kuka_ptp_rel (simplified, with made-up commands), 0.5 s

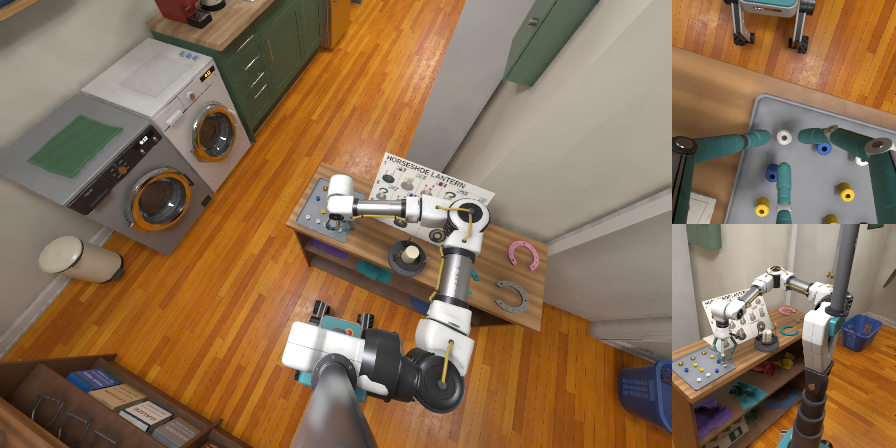R joints 96 12 -102 108 90 -78 29, 476 104 57, 0 0 -100, 39 92 0, 34, tips 0 -23 199, 20 12 200, -20 12 200. Torso joints 372. Base. Camera 60 12 1014, 40 10 -91, 25 -97 0

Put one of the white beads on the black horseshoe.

PTP_REL {A1 -0.19, A2 -0.17, A3 -0.04, A4 -0.34, A5 0.15, A6 -0.17, A7 -0.12}
GRIP(29.5)
SET_thumb({thumb_x 0.0, thumb_y -1.2, thumb_z 0.9})
SET_index({index_x 1.1, index_y 0.6, index_z 0.9})
SET_middle({middle_x -1.2, middle_y 0.6, middle_z 0.9})
